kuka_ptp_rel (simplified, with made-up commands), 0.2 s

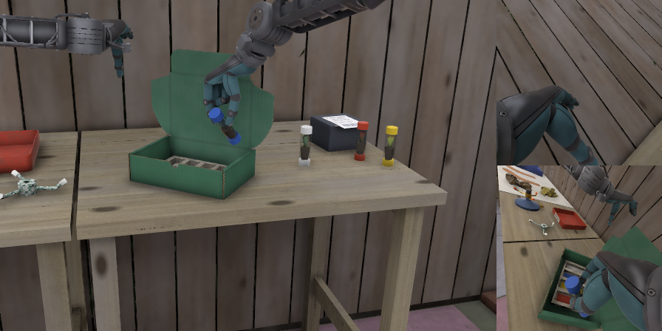R joints 17 74 -72 137 57 -40 -24, 189 -162 163, -11 -5 -99, 11 99 -6, 13, tips 15 26 124, 15 64 125, 6 45 63, -10 43 56. L joints -42 26 -39 133 -92 -70 92, 295 195 253, 64 29 -71, -65 -29 -70, 96, tips 15 12 123, 21 -106 124, 4 -106 125, -13 -107 122. Torso joints 560. Base. Camera -749 -751 458, 82 46 -34, 49 -87 3

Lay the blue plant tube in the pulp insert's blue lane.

R: PTP_REL {A1 -2.96, A2 -6.12, A3 -1.10, A4 -0.54, A5 -14.71, A6 -0.63, A7 3.42}
R: GRIP(0.0)
